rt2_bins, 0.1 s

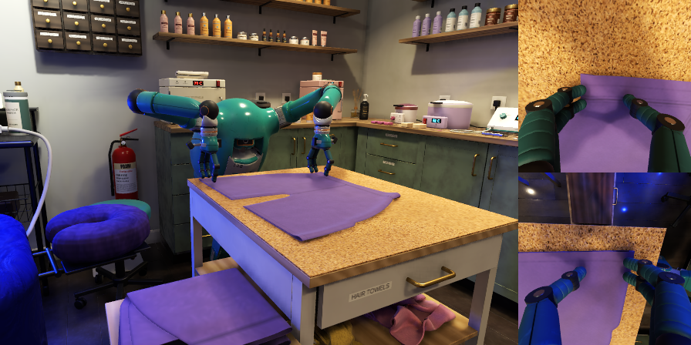R 472 -350 805, 0 0 -100, -100 0 0, 52, tips 0 -35 146, 12 34 146, -12 34 146. L 598 68 806, 1 0 -100, 100 0 1, 52, tips 0 35 146, 12 -34 147, -12 -34 147. Base. Camera 1612 -863 1102, -82 52 -22, 53 85 1

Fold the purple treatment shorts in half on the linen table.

0 128 128 127 128 128 128 148 128 128 128 128 128 128 128 128 128 128 128 127 128 128 128 149 128 128 128 128 128 128 128 128 128 128 128 128
